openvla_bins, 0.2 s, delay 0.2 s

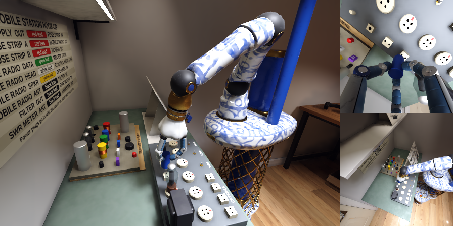R -13 141 567, -21 88 42, 39 47 -79, 24, tips 0 -20 146, 17 11 146, -17 10 146. Base. Camera 497, 3 -92 -40

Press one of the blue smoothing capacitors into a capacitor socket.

128 128 128 128 128 128 16 128 128 128 128 128 128 128 128 128 128 128 128
